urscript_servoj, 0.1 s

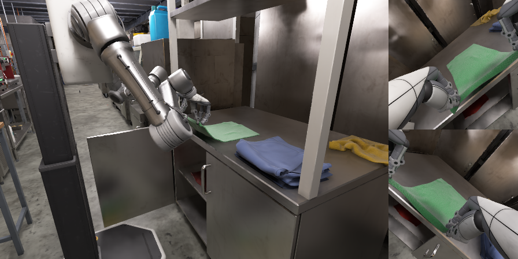R joints 21 31 -56 128 3 -92 61, 489 -98 978, -1 0 -100, 99 12 -1, 0, tips 17 41 135, 26 54 136, 7 56 135, -11 51 132. L joints 17 33 -52 130 2 -91 59, 485 127 979, 1 0 -100, -100 9 -1, 0, tips 17 -44 135, 25 -51 135, 9 -54 136, -11 -51 132. Torso joints 891. Base. Camera 19 -988 1280, 42 85 -32, 89 -45 -2
servoj([0.3605, 0.5406, -0.9708, 2.2354, 0.0455, -1.6065, 1.0689]) # right
rq_move(255) # right
set_thumb([0.017, 0.041, 0.135]) # right
set_index([0.026, 0.054, 0.136]) # right
set_middle([0.007, 0.056, 0.135]) # right
set_ring([-0.011, 0.051, 0.132]) # right
servoj([0.2950, 0.5742, -0.9104, 2.2720, 0.0299, -1.5897, 1.0376]) # left
rq_move(255) # left
set_thumb([0.017, -0.044, 0.135]) # left
set_index([0.025, -0.051, 0.135]) # left
set_middle([0.009, -0.054, 0.136]) # left
set_ring([-0.011, -0.051, 0.132]) # left
set_torso([0.891])
set_base([0.000, 0.000, 0.0000])

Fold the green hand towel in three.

servoj([0.3632, 0.5426, -0.9750, 2.2340, 0.0486, -1.6057, 1.0712]) # right
set_thumb([0.022, 0.079, 0.116]) # right
set_index([0.020, 0.033, 0.125]) # right
set_middle([0.006, 0.046, 0.130]) # right
servoj([0.2953, 0.5749, -0.9096, 2.2694, 0.0338, -1.5898, 1.0360]) # left
set_thumb([0.022, -0.080, 0.116]) # left
set_index([0.019, -0.032, 0.125]) # left
set_middle([0.006, -0.043, 0.130]) # left
set_ring([-0.011, -0.052, 0.132]) # left
set_torso([0.892])
set_base([0.000, 0.000, 0.0001])
